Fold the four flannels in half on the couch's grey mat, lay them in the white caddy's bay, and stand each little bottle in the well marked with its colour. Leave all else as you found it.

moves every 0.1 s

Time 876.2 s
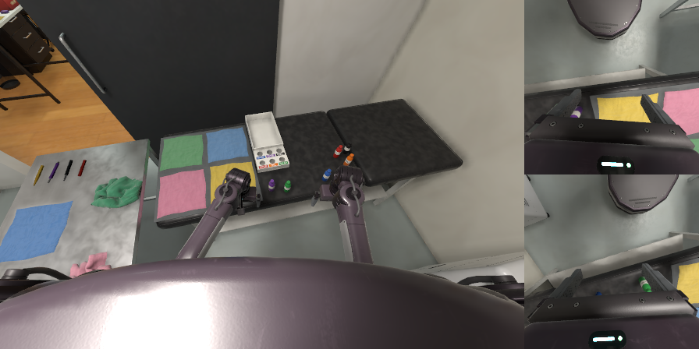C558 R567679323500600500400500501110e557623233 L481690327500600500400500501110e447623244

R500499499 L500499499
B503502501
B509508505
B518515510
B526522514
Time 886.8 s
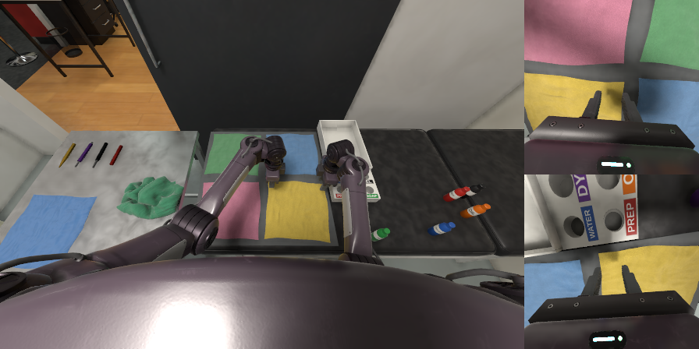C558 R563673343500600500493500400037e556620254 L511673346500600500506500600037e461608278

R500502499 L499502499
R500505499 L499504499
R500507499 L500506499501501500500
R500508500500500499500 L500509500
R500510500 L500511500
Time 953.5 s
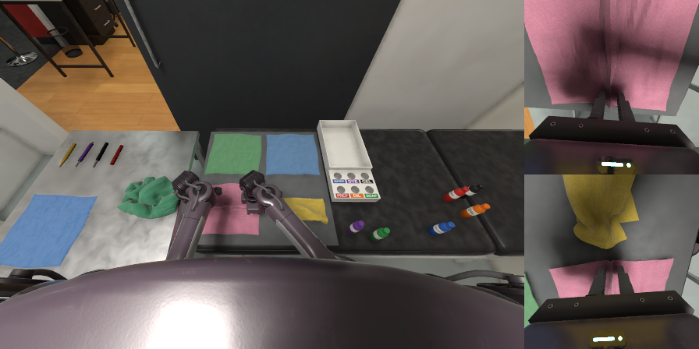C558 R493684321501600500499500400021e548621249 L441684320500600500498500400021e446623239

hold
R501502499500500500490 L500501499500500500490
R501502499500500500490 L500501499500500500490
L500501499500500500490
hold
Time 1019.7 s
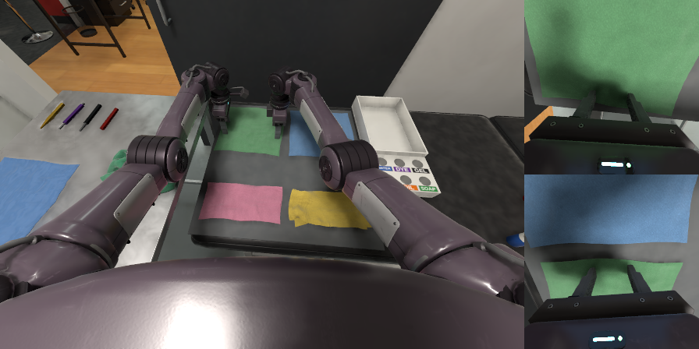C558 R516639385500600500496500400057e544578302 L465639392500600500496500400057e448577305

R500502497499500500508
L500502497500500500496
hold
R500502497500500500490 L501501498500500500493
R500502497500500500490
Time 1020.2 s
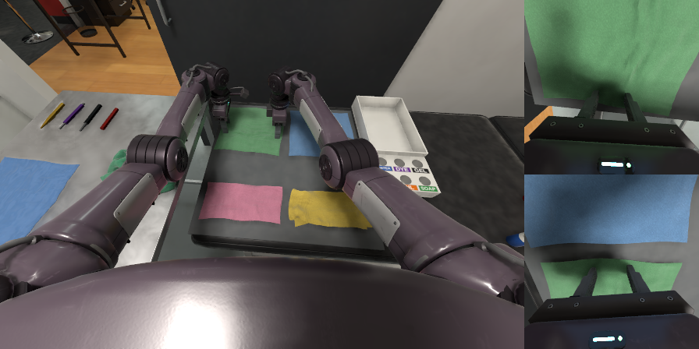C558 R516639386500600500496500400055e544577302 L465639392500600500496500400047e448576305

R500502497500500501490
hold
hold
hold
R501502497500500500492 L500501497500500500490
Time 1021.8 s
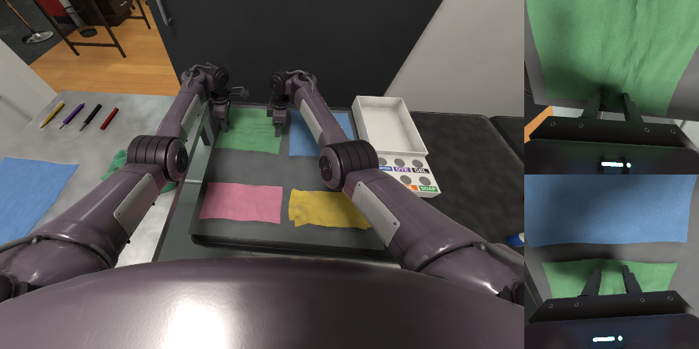C558 R516639385500600500496500400038e544578302 L465639392500600500496500400039e448577305

hold
hold
R501502498500500500490 L501501497499500500490
R501502498500500500490 L501501497499500500490
R501502498500500500490 L501501498500500500490
hold
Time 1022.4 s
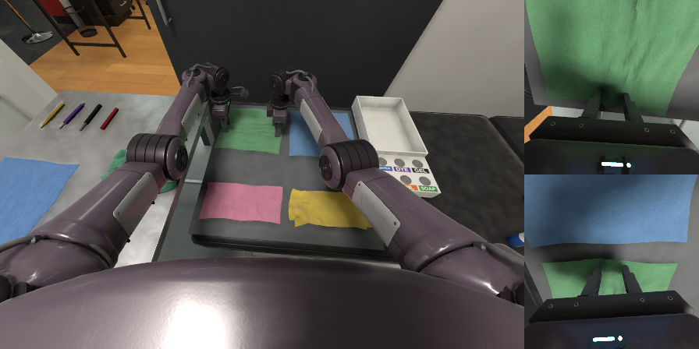C558 R516639386500600500495500400038e544578302 L465639392500600500496500400039e449576306

hold
L500501497
hold
hold
R501502497500500500492 L500501497500500500491
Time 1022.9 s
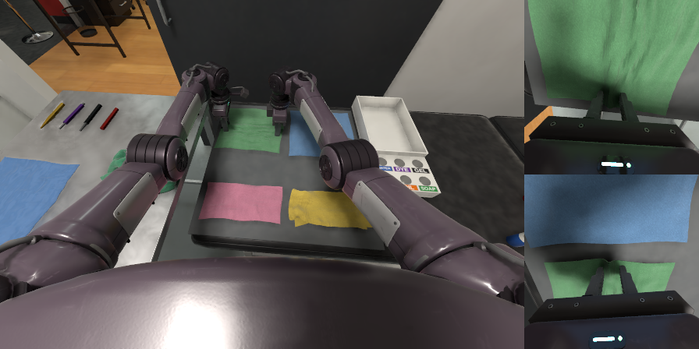C558 R516639386500600500495500400028e544578302 L465639392500600500496500400029e448576306

hold
hold
hold
hold
hold
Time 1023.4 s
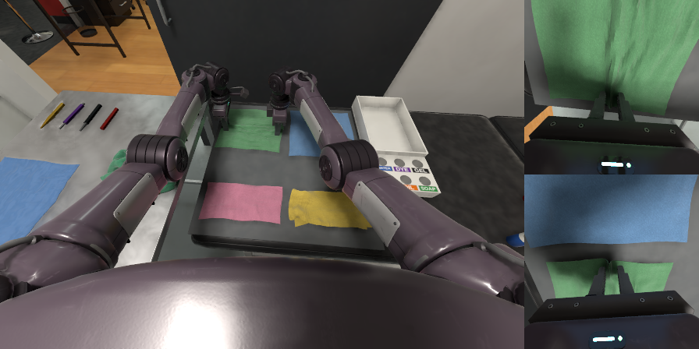C558 R516639386500600500495500400021e544578302 L465639392500600500496500400021e448576305

R501502497500500500490 L500501497500500500492
R501502497500500500490
R501502497499500500490
hold
hold
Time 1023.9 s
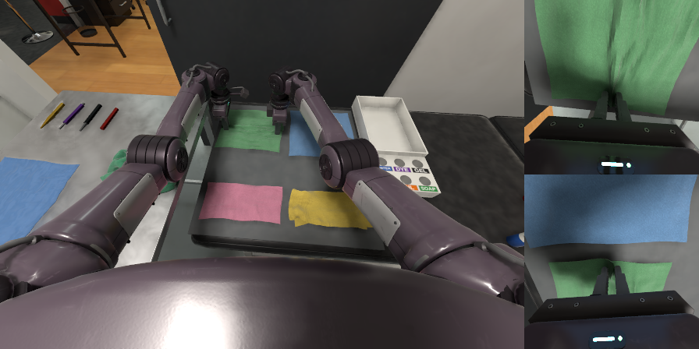C558 R516639386500600500495499400011e544577302 L465639392500600500496500400013e448577305

R501502497500499500503
R501502497500499500494 L500501497500500500494
R501502497500500500494 L500501497500500500494
R501502497500500500494 L500501497499500500494
R501502497500500500493
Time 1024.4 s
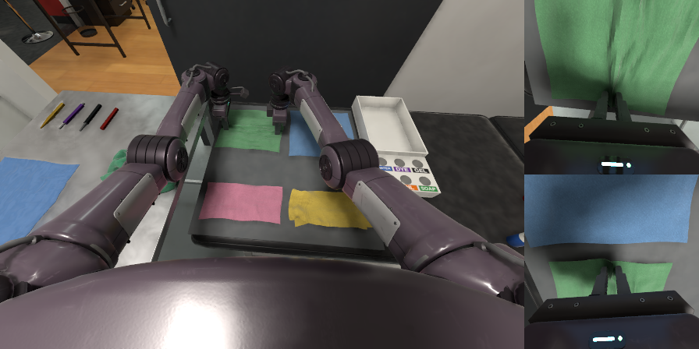C558 R516639386500600500496500400014e544578302 L465639392500600500496500400013e448576305

R501502497500500500493 L500501497500500500500
R501502497500500500495 L501501497500500500495
hold
hold
hold
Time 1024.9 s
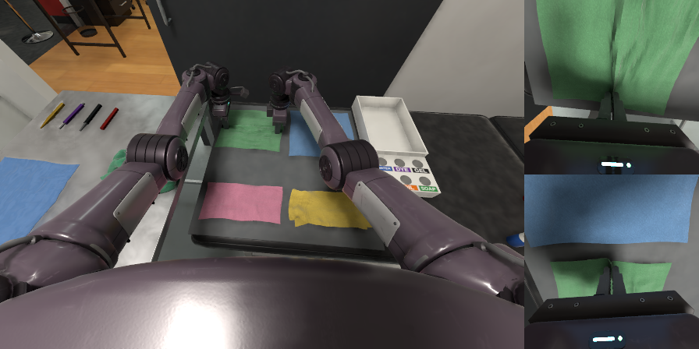C558 R516639386500600500496500400004e544578302 L465639392500600500496500400003e449576306

hold
hold
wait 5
R501500497 L500500497
R501495497e499490502 L500495497e500491501
R501488497e499482502 L500488497e500483501
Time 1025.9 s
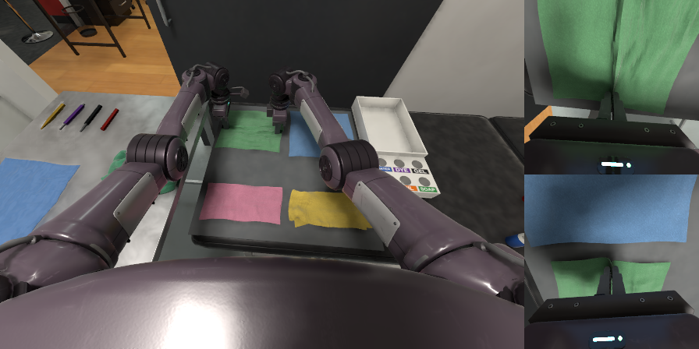C558 R516640385499600500496500400002e544579301 L465640392500600499496499400002e449577305

R501479497e499476502 L500479497e500477501
R501474496e499475502 L500474496e500475501
R501472497e499474502 L500472496e500475502
R501476497e499475502 L500476497e500475502
R501478497e499475502 L500477497e500475502
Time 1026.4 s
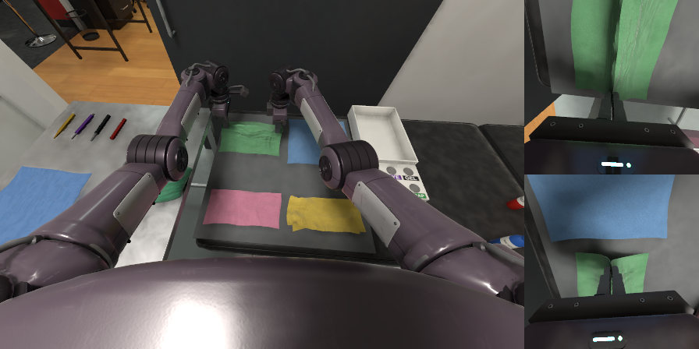C558 R516638385500600500496500400002e544579302 L465638392500600499496499400002e449578305

R501479497e499475502 L500478497e500475502
R501479497e499475502 L500479497e500475502
R500479497e499475502 L500478497e500475502
R500479497e499475502 L500479497e500476502
R501480497e500475502 L500480497e500476502
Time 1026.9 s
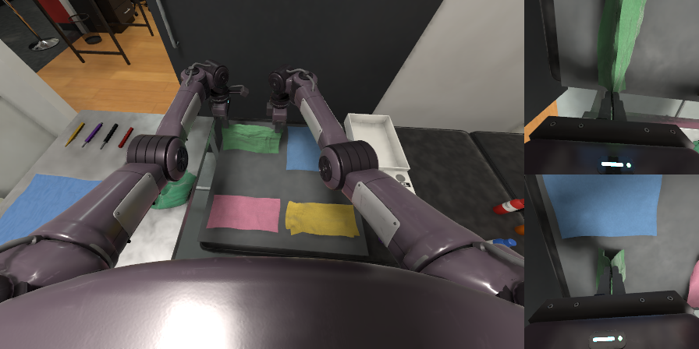C558 R516638385500600500496500400002e544579301 L465638392500600500496500400002e449577305

R501480497e500475502 L500480496e500476502
R501479497e500475502 L500479497e500475502
R501482497e500475502 L500482497e500475502
R501488497e500477502 L500487497e500478502
Re500486502 L500494497e500486502
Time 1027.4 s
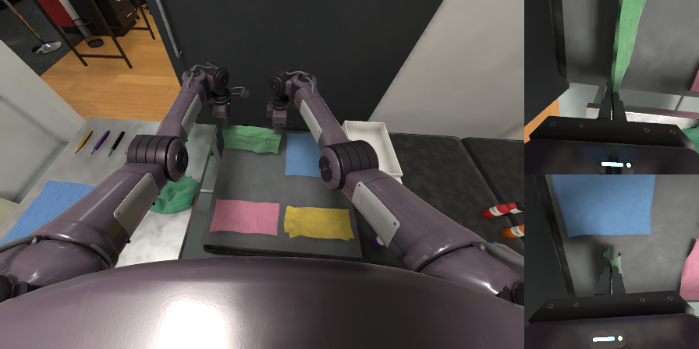C558 R516640385499600500496500400002e544579302 L465640392500600500496500400002e449577305

R501498497 Le500494502
hold
L500497497
hold
hold
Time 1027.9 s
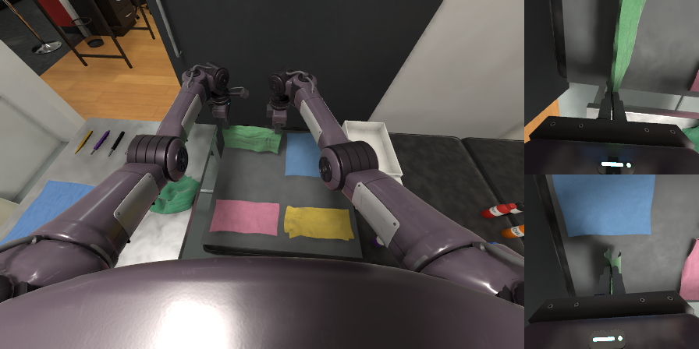C558 R516640385499600500496500400002e544578301 L465640392500600500496500400002e448576305

hold
hold
hold
hold
hold
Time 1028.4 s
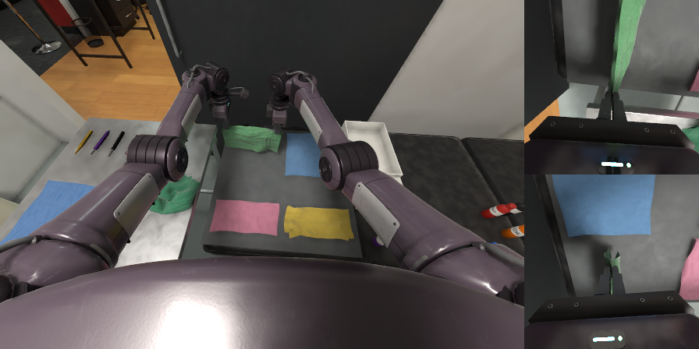C558 R516640385499600500496500400002e544578301 L465640391500600499496499400002e449576305

hold
hold
hold
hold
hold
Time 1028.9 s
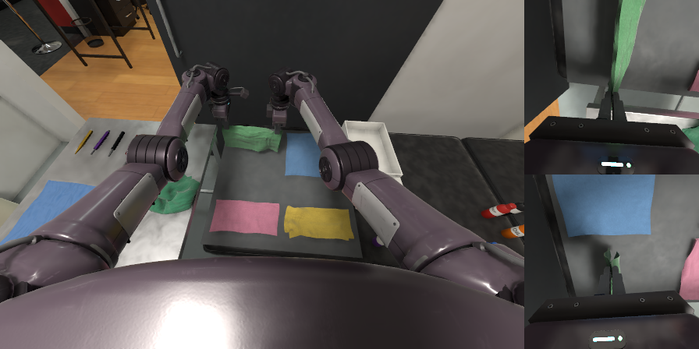C558 R516640385499600500496500400002e544578301 L465640392500600500496499400002e449576305

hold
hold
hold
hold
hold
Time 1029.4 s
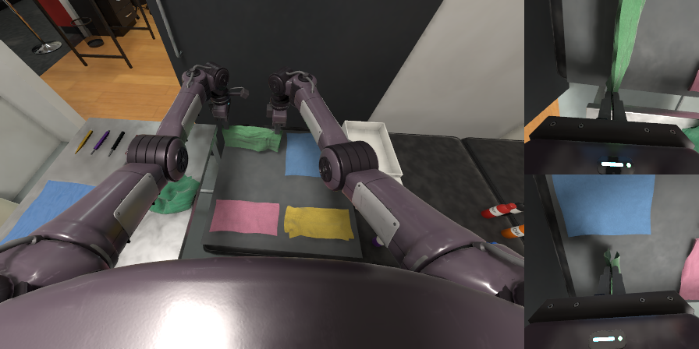C558 R516640385499600500496500400002e544578301 L465640392500600499496499400002e449576305

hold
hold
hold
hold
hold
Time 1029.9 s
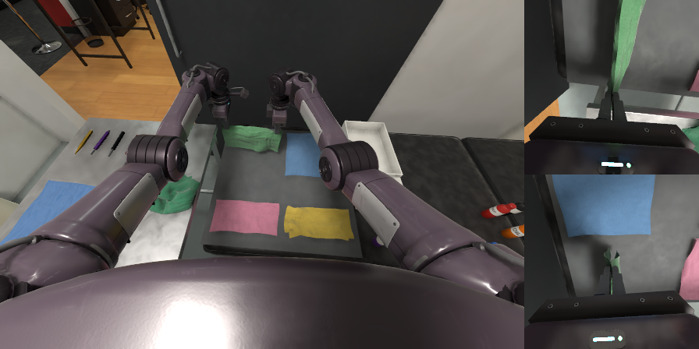C558 R516640385499600500496500400002e544578301 L465640392500600499496499400002e449576305

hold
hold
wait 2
Le502500499
Le504507496
Le505508496
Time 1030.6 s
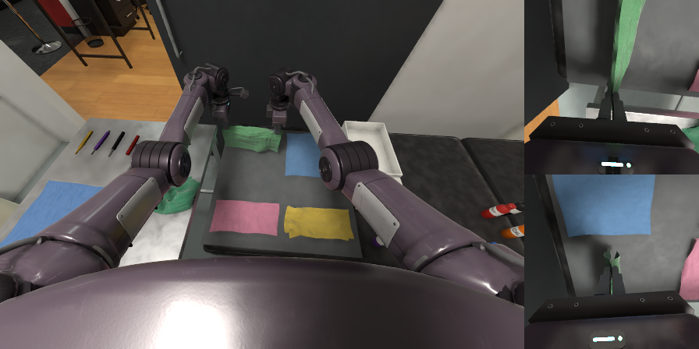C558 R516640385500600500496500400002e544578301 L465640391500600499496499400002e449579303

Le506507496
hold
Le505501499
hold
Le505497501
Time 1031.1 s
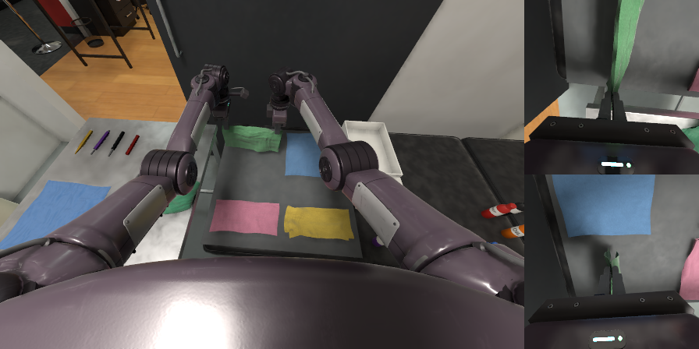C558 R516640385499600500496500400002e544578301 L465640391500600499496499400002e452584301

Re498498500
Re496504497
Re495507496
Re495506497
Re495503498
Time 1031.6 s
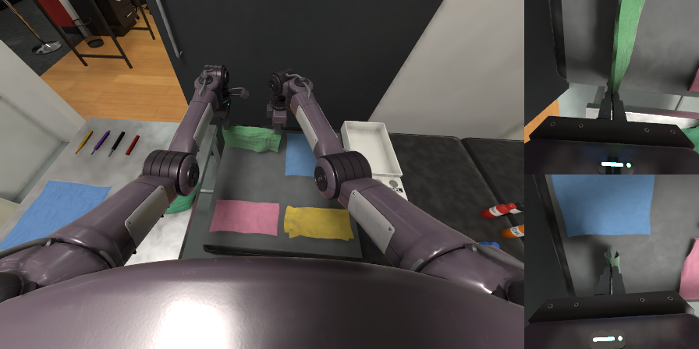C558 R516640385499600500496500400002e542583299 L465640391500600499496499400002e453584301

Re496502498
L500499497
R501499495e497503498 L500499494501500500500
R500498491501501500500 L499498490502501500500
R499498486502501499500 L499498484502501500500
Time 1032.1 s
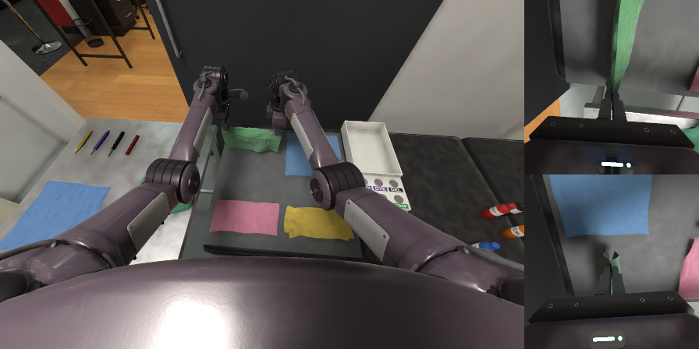C558 R516640382499600501495501400002e541588295 L464639389500600501495501400002e453588298

R500498483503502499500 L499498480502501500500
R500498481 L499498478503501500500
R500498481502501500500 L499498477503502500500
R500498481503502499500 L498499477503502500500
R500499479503502499500 L498499477503501500500
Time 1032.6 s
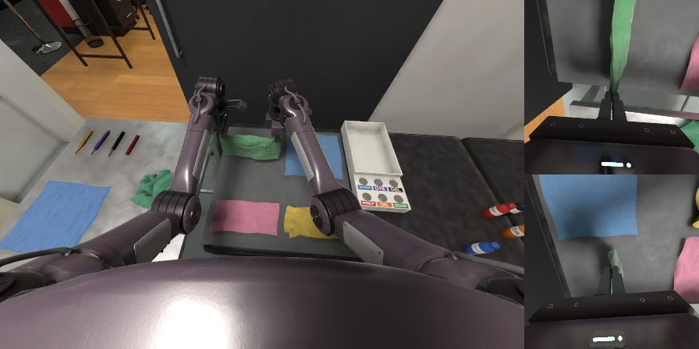C558 R515639373501600506492506401002e542601285 L464639377501600507492507401002e451603286

R499499477504501500500 L498499475503500500500
R499500474504500500500 L499500474503500500500
R499500472504500499500 L499500473504500500500
R499500473504500499500 L499500472504500500500
R499500473503500500500 L498500472504500500500
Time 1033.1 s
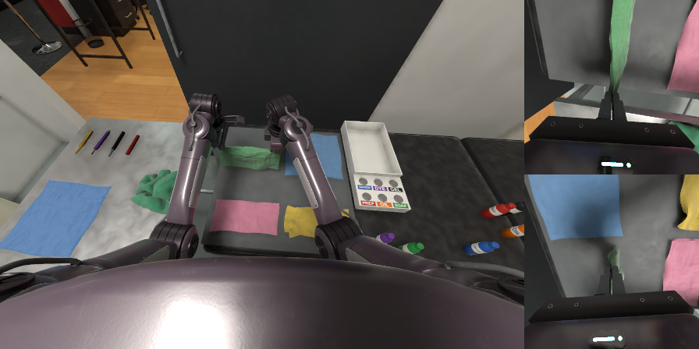C558 R514639359501599514492514401002e546612272 L463639363501599515492515401002e449614271

R499501473503500500500 L498500473504500500500
R499501473504500499500 L499500473504500499500
R499500473504500499500 L499500473504500499500
R499500473504500500500 L499500473504500500500
R499501474504500500500 L499501474503500500500
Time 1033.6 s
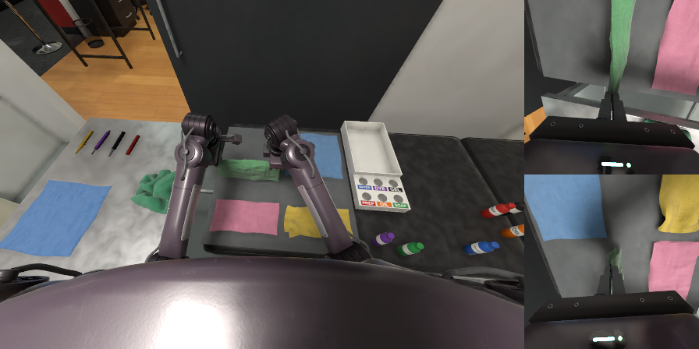C558 R514639344502598522492522403002e552619259 L462639348502597523492523403002e446621255

R499501477 L498501477502500500500
R499501480501500500500 L499501480502500500500
R499502482 L499502483
R500503484 L499503484
R500503485 L499502485
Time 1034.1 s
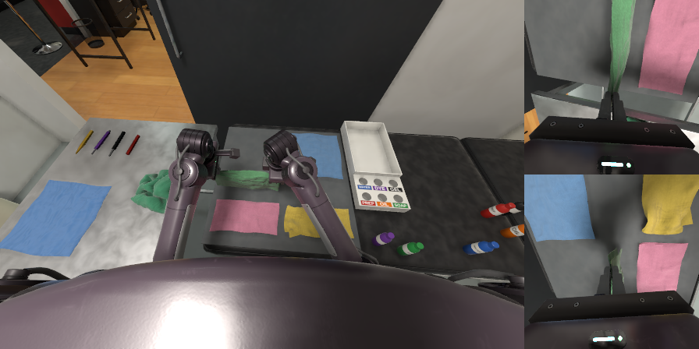C558 R513641334502597524492524403002e557621251 L461641338502597525492525403002e444623244

R500502485 L499502485
R500503487 L500503487499500500500
R500505490499500500500 L500505490
R500508497498500500500 L500508497498500501500
R500511504497500500500 L500511504497500501500
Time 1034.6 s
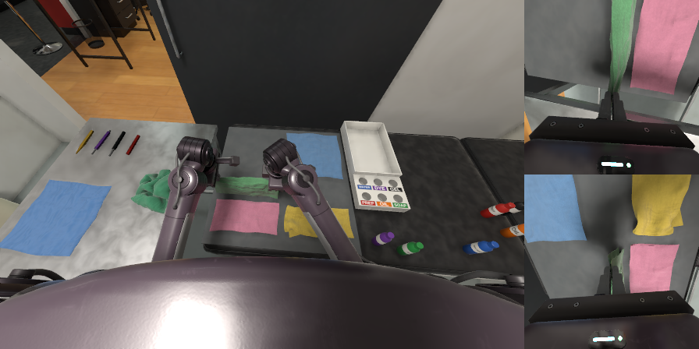C558 R513644330502598521492521403002e558622248 L461644334501598522492522403002e442623239

R501512508496500500500 L501512508496500500500
R502512509496500500500 L501513509496500500500
R501512510496500500500 L501512510496500501500
R501512510497500501500 L501512510496500501500
R501512511497500501500 L501511511497500500500
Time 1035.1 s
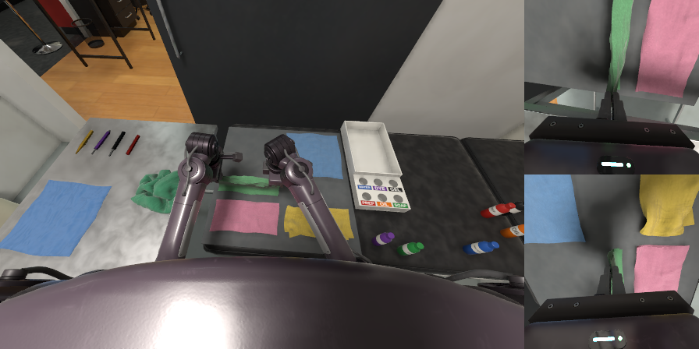C558 R513652336501599514492514401002e553621250 L461652340501599514492514401002e445622246

R502512511496500500500 L501511511497500500500
R501511511496500500500 L501512511496500500500
R502511512497500500500 L501512511496500500500
R501512511497500500500 L502511511497500501500
R502511511496500501500 L501511511497500501500
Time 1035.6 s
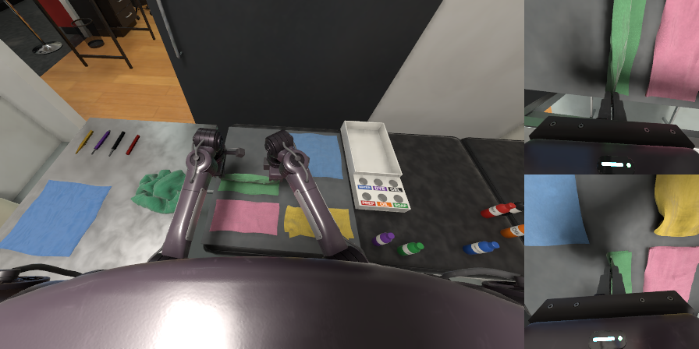C558 R514659343501600506492506401002e549619257 L462659347500600507492507401002e447621254

R502511511496500501500 L501511512497500500500
R501511511497500500500 L501511512496500500500
R501511512497500500500 L501511511496500501500
R502511512497500500500 L501510512497500500500
R502511511497500500500 L502510512497500500500
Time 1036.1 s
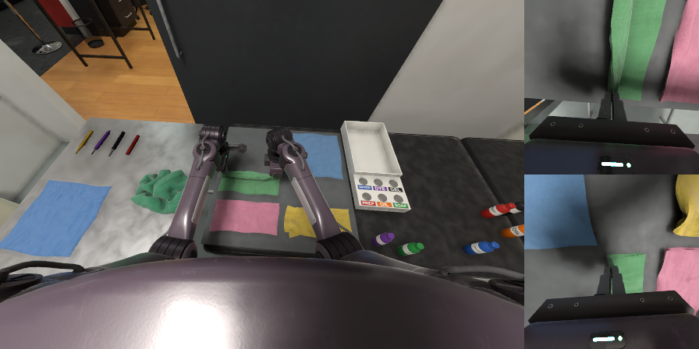C558 R514665350500600499492499400002e546616264 L463665354500600499492499400002e449618263

R501510512497500500500 L501511512497500501500
R501510512497500500500 L501511511497500501500
R501510511497500501500 L501510511497500500500
R501507508498500501500 L501507508498500500500
R501504504498500500500 L501504505499500500500
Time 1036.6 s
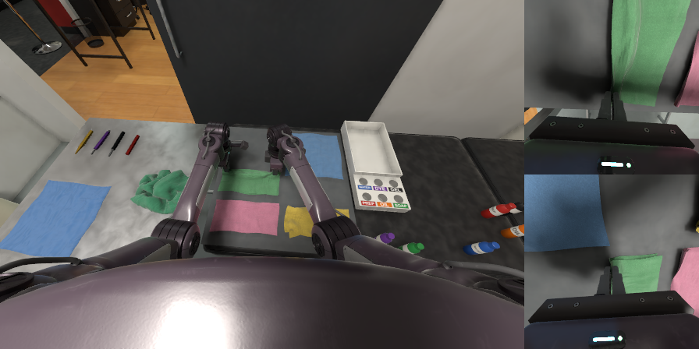C558 R515671355499600493492493401002e544611272 L463671360499600494492494401002e450613272

R501502501
R501500500
hold
hold
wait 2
R501499500 L500500500
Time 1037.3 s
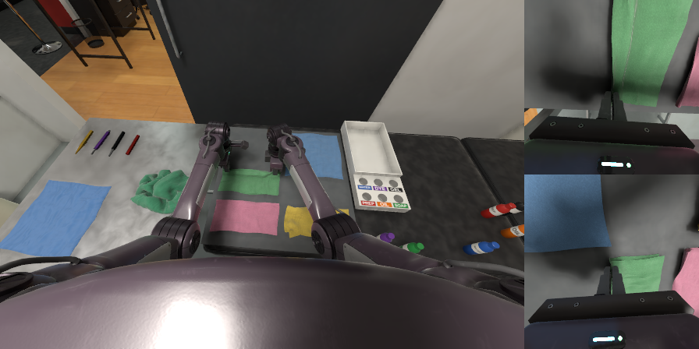C558 R515671356500600493492493401002e543610274 L463671360499600494492494401002e450613273

R501499501 L499500501
L499500501
L500500500
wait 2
R501500499500500500510 L500500499500500500510
R501500499500500500504 L500500499500500500504
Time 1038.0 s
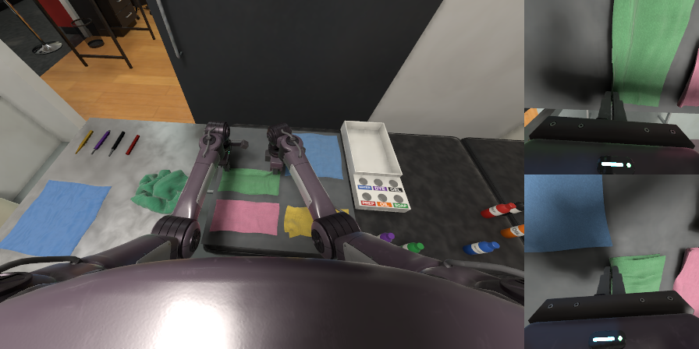C558 R515671357499600493492493401002e543610275 L463671361500600494492494401002e450612274

R501499500500500500509 L500499499500500500510
L500499500
R500498500500500500517 L500498500500500500513
R500497500 L501497501
R500497501501500500514 L501497502500500500503
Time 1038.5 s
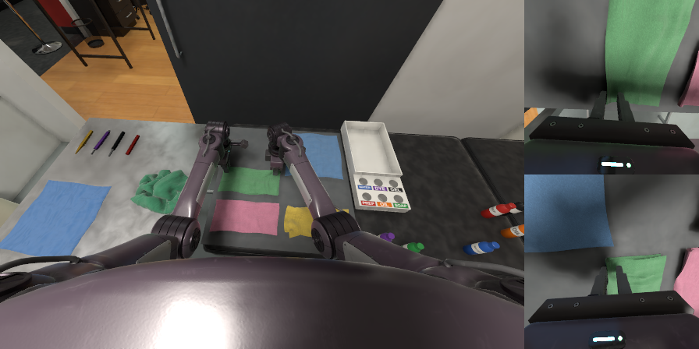C558 R515671357499600493492492401020e543610275 L463671361500600494492494401020e451612275

R501497504 L501497503501500500500
R501497506502500500500 L501497505502500500500
R501496507503500500500 L501496507502500500500
R501494508503500499504 L500494508503500500504
R501490508504500499500 L501490508504500500500
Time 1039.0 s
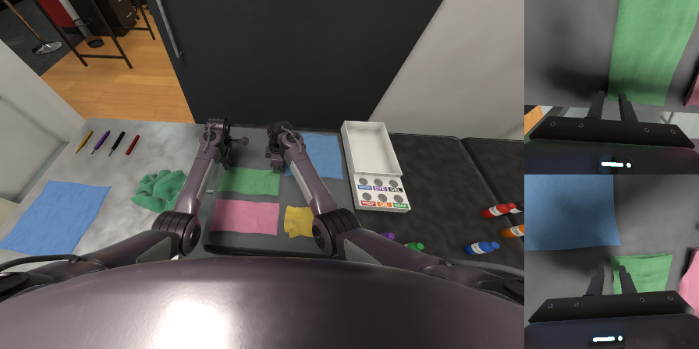C558 R515669361500600496492496400027e544608277 L463669365500600497492497400027e451611276

R501487508504500500504 L501487508504500500504
R502484509504500500500 L502484509504500500500
R504482511503499500505 L504482510504499500505
R507479513502499500500 L507479511
R509477515501499500504 L509476513500499500504
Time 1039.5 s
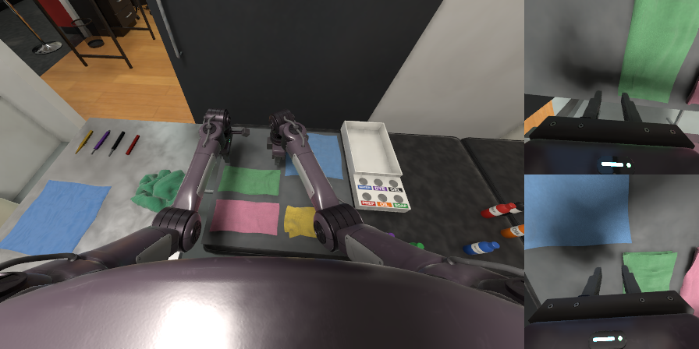C558 R517660367500600503493503400036e545607279 L465660371500600503493503400036e451609279

R510476516499498500500 L510475514
R510475517499498500505 L510475514499498500505
R511474517 L510475513
R511475516499499500505 L511475513500498500505
R511475516499498500500 L511475513499498500500
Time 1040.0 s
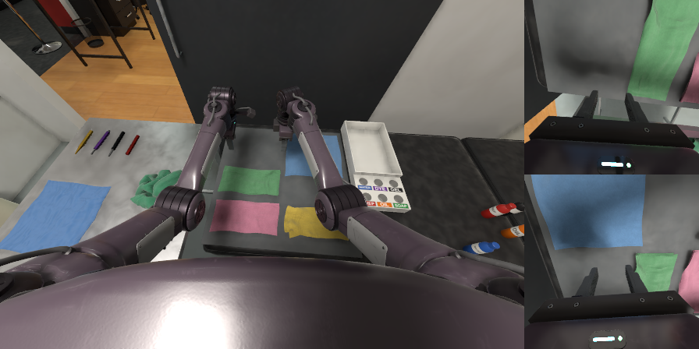C558 R523647377500600501495501400050e545598288 L471647379500600502496502400050e454600289

R511475517500498500504 L510475514499499500504
R511475516500498500500 L510476513500499500500
R509477514499499500500 L509478511500498500500
R507483510499499500500 L506482508
R505489506 L504488505
